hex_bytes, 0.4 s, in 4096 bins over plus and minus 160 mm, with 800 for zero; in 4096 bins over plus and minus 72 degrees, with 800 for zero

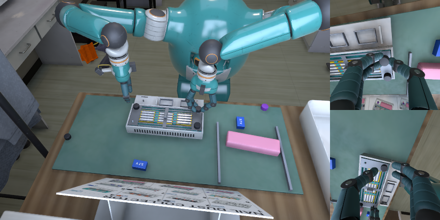R -155 593 587, 0 100 0, -16 0 99, 30, tips 0 -24 146, 12 23 146, -12 23 147. L 102 641 556, -8 100 -3, 95 6 -30, 11, tips 0 15 145, 12 -12 146, -12 -14 146. Base. Camera 1519, -3 76 65, 100 3 0

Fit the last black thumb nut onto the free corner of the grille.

800800800800800800C1C80080080080080080080080080080380D8737FD8047F7FFF800800800800800800800800800800800800
